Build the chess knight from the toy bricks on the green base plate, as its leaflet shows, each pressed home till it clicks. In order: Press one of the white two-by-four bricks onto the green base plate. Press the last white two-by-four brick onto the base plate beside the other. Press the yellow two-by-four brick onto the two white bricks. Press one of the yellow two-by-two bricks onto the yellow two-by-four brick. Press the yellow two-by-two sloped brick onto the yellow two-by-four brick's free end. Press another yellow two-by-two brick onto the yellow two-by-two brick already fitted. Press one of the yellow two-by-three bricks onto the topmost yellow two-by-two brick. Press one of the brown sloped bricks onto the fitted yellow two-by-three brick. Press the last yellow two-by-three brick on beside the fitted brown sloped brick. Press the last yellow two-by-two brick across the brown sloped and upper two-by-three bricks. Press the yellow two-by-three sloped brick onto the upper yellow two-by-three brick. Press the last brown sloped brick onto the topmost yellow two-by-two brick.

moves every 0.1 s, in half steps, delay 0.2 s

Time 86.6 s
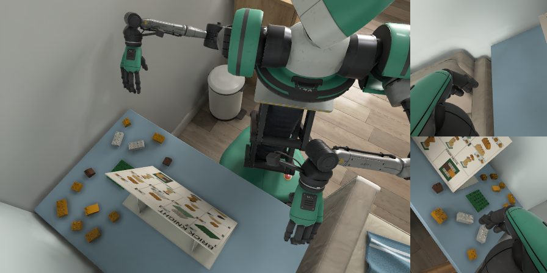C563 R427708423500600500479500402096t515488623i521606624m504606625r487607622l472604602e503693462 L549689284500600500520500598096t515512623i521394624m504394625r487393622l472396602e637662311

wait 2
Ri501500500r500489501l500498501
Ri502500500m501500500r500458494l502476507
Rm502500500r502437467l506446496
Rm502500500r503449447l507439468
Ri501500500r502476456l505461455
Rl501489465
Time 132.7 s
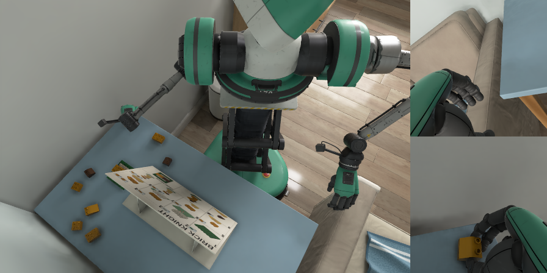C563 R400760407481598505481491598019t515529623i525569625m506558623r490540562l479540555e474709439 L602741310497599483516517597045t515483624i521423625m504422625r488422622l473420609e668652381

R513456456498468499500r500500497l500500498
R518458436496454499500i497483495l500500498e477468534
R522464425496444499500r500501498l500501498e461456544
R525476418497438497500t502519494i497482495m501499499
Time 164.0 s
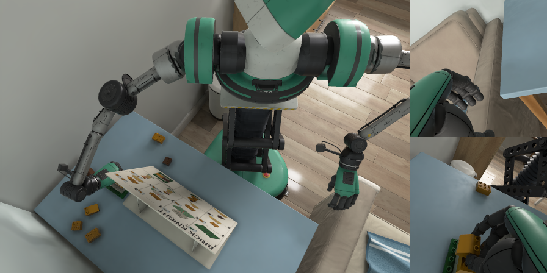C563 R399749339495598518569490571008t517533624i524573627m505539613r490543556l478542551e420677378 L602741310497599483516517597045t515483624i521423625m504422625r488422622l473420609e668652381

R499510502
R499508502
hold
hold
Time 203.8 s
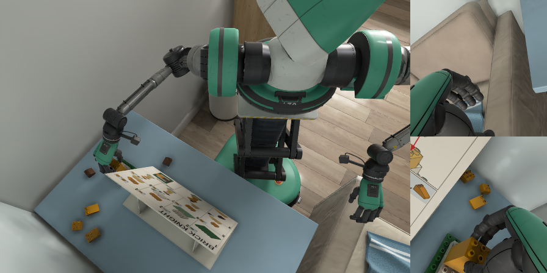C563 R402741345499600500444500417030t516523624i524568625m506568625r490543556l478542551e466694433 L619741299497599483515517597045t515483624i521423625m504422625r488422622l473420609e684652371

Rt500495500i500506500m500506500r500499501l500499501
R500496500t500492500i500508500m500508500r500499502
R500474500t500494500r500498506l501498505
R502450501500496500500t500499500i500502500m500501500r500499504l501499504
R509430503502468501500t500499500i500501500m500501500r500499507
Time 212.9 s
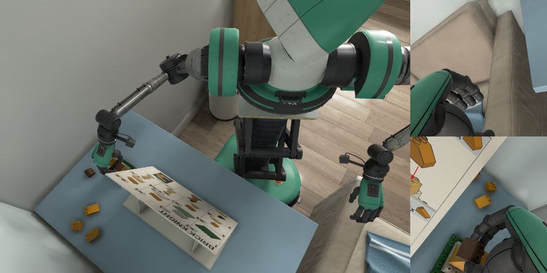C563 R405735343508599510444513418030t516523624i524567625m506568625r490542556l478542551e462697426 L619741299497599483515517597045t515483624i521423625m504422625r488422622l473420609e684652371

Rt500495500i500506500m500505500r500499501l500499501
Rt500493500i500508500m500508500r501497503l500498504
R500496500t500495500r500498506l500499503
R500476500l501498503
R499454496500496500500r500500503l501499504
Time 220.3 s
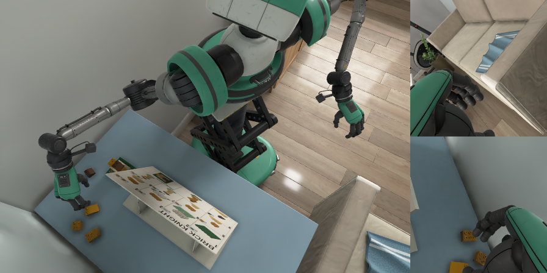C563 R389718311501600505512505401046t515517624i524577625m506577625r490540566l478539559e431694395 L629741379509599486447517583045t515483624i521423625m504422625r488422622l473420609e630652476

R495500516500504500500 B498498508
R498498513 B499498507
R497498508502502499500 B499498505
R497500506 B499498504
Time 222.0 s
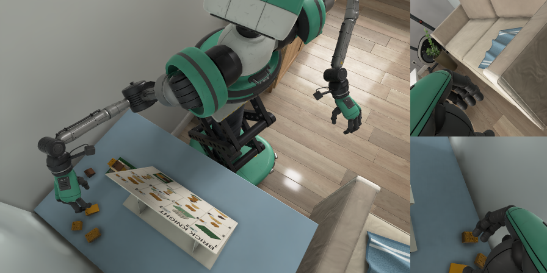C563 R389723308501600505519504402046t515517624i524577625m506577625r490540566l478539559e430695389 L628741383510599486444517581045t515483624i521423625m504422625r488422622l473420609e626652480

R485584429494454501500
R487578430494458501500
R489566434496466502500
R491544446496478502500
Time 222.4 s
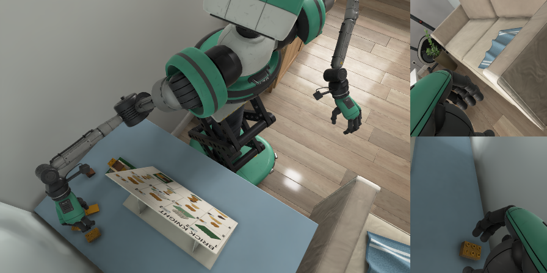C563 R385740293501600502548501412046t515517624i524577625m506577625r490540566l478539559e424694371 L628741383510599486444517581045t515483624i521423625m504422625r488422622l473420609e626652480

R492524462498488501500
R495510480
hold
hold
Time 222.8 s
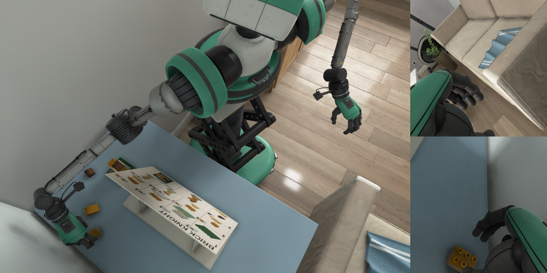C563 R383749283501600500561500420046t515517624i524577625m506577625r490540566l478539559e423692358 L628741383510599486444517581045t515483624i521423625m504422625r488422622l473420609e626652480

hold
R500524509499500503500
R501548515t500503500i500497500m500498500
R502556513t500508500i500492500m500492500
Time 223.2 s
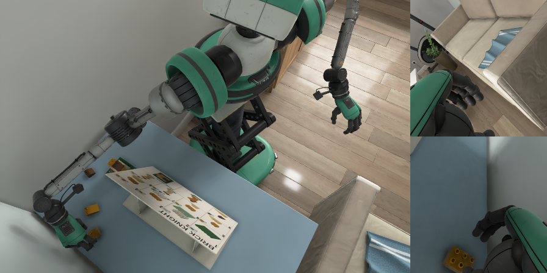C563 R383749283500600500560500420046t515517624i524577625m506577625r490540566l478539559e423692359 L628741383510599486444517581045t515483624i521423625m504422625r488422622l473420609e626652480

R502548504t500512500i500488500m500488500
R501528502t500511500i500488500m500488500
R500508500t500505500i500494500m500495500
Rt501505499i499497499m500499499
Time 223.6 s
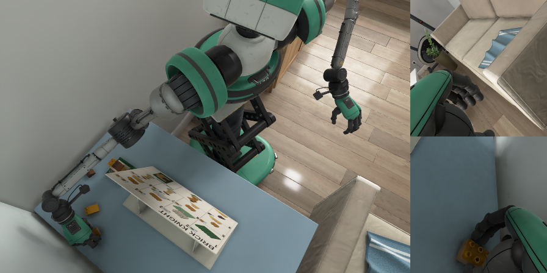C563 R384760285500600500560500420029t515524624i524568626m506568625r490540566l478539559e425694357 L628741383510599486444517581045t515483624i521423625m504422625r488422622l473420609e626652480

Rt502517495i499493497m500494497r500501498l501501498
Rt503527490i498487495m499488494r500500497
Rt503528490i498486496m499487495r500500497l501501497
Rt503529490i498484496m499485495r500500497
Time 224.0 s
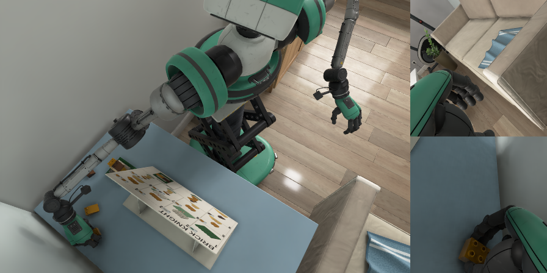C563 R383761285499600500560500420027t515526624i524567625m506567625r490540565l479539558e425694357 L628741383510599486444517581045t515483624i521423625m504422625r488422622l473420609e626652480

R500500500i498484495m500486495r500500497l500500498e511512490
Rr500500497l500500498e523524479
Rr500500497l500500498e528526475
R502502499e526522471
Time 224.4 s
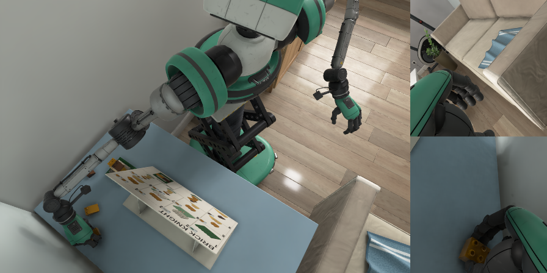C563 R383760285499600500560500420026t515526624i524566625m506567625r490540561l479540556e427697355 L628741383510599486444517581045t515483624i521423625m504422625r488422622l473420609e626652480

R503502501r500501497l500501498e527520469
Re526516467
R501482502
R500456504r500501499l500501498
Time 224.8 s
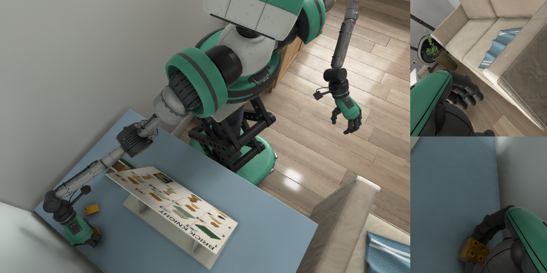C563 R383760285499600499560500420026t514526624i523566625m506567625r490541558l478541553e433701349 L628741383510599486444517581045t515483624i521423625m504422625r488422622l473420609e626652480

R503430532
R507416568
R511422597499504498500r499501499
R511434611499510498500e520524584
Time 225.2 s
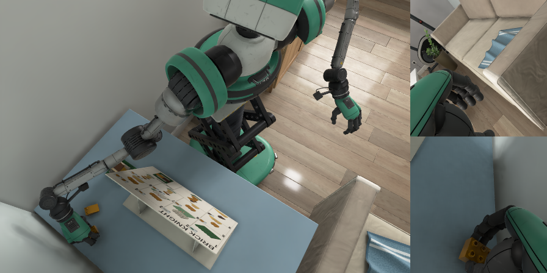C563 R384750289499600499560500420026t514526624i523566625m506567625r490542557l478542551e435705355 L628741383510599486444517581045t515483624i521423625m504422625r488422622l473420609e626652480

R511452597502536499500
R508466574502568499500
R508476556501586497500
R508480547502588499500e581540522
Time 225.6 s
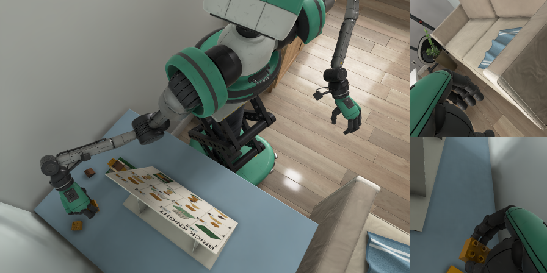C563 R386737310498600499544500410026t514526624i523566625m506567625r490542556l478542551e444712371 L628741383510599486444517581045t515483624i521423625m504422625r488422622l473420609e626652480

R507480546502588499500e581534510
R509480549502588499500e581528504
R516474559502580499500e577522502
R524468569503568501500e578520481
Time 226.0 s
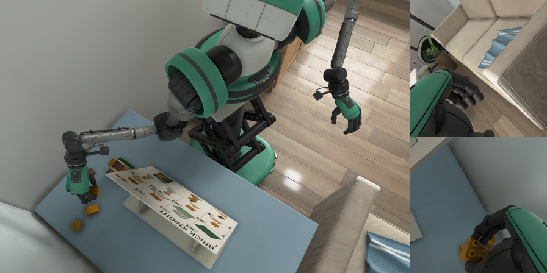C563 R388732320499600501481500402026t514526624i523566625m506567625r489542556l478542551e461719374 L628741383510599486444517581045t515483624i521423625m504422625r488422622l473420609e626652480

R540468583503544501500e573516454
R554474594e566510440
R548494581e547504447
R529510557e528500463
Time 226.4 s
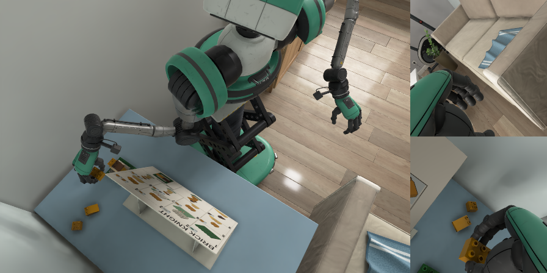C563 R394726336499600501442500419026t514526624i523566625m506567625r489542556l478542551e477722366 L628741383510599486444517581045t515483624i521423625m504422625r488422622l473420609e626652480

R512514532e512500480
hold
hold
hold
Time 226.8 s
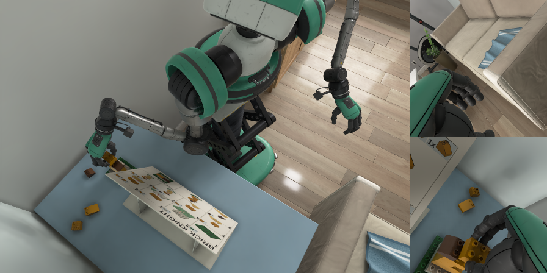C563 R400727347499600502442501418026t514526624i523566625m506567625r489542556l478542551e481722361 L628741383510599486444517581045t515483624i521423625m504422625r488422622l473420609e626652480

R495500498
R489502496
R490502498
R496504500
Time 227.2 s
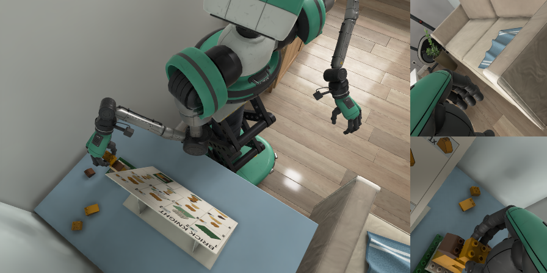C563 R399727347499600502443501418026t514526624i523566625m506567625r489542556l478542551e480722361 L628741383510599486444517581045t515483624i521423625m504422625r488422622l473420609e626652480

R500512500t505530489r500501500e509500491
R502522499e513498482
R502522499e513498478
R502520499e512498480
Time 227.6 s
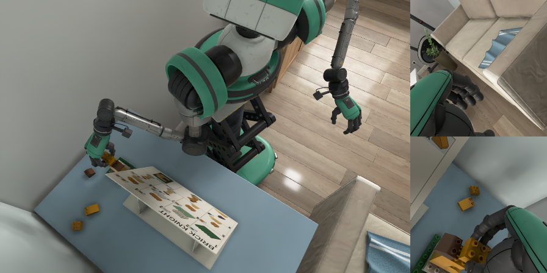C563 R398729347499600502443501418026t515526624i523566625m506567625r490543556l478542551e481722359 L628741383510599486444517581045t515483624i521423625m504422625r488422622l473420609e626652480

R502514499
R502510499
R500510500
R500510500
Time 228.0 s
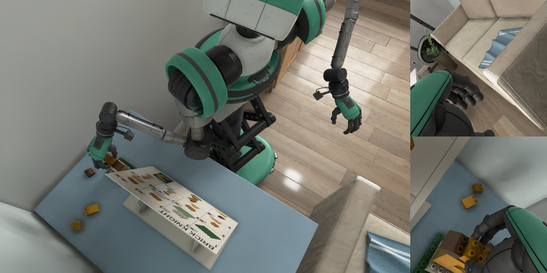C563 R398733347499600502443501418026t515526624i523567625m506567625r490543556l478542551e483722357 L628741383510599486444517581045t515483624i521423625m504422625r488422622l473420609e626652480

R500512500t503529490i498485496
R500516500
R500518500
R500518500
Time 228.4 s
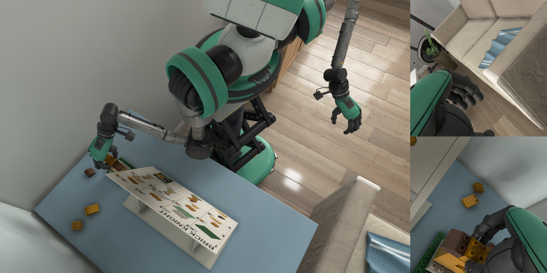C563 R399734346498600502443501418026t515526624i523567625m506567625r490543556l478542551e484722357 L628741383510599486444517581045t515483624i521423625m504422625r488422622l473420609e626652480

hold
hold
hold
R500508500t502515496i499492498m499493498
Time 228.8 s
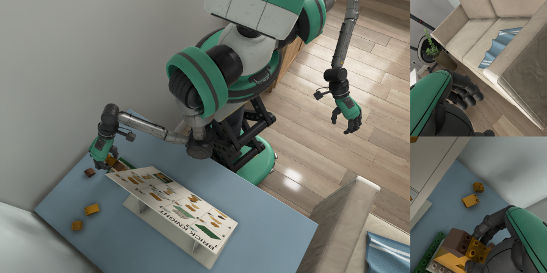C563 R399735346498600502442500418026t515526624i523566625m506566625r490543556l478542551e484722357 L628741383510599486444517581045t515483624i521423625m504422625r488422622l473420609e626652480

R500500500500500500500t500501500i500500501m500499500
R500500500t500499500i500501500m500501500
Rt500499500i500502500m500502500
Rt500499500i500502500m500502500
Rt500498500i500503500m500503500
